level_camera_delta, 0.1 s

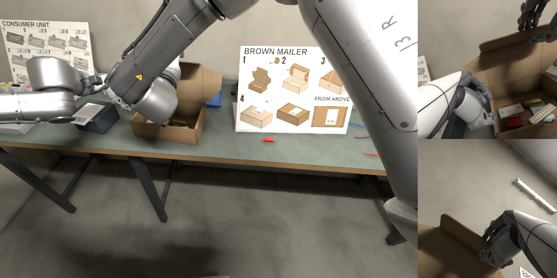R -110 252 572, 8 49 87, 4 -87 49, 20, tips 15 31 134, 25 68 135, 6 66 135, -11 66 131. L -267 380 527, 36 92 13, -3 15 -99, 30, tips 15 -27 134, 25 -74 136, 6 -74 136, -12 -74 131. Base. Camera 508, 0 73 69, 100 0 0

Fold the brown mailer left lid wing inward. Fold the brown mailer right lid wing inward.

R508481469497500502512t499495500i500507500m501507500r500507500 L483458522497499495500t500499500i500500500m500500500r500500500 B500500500
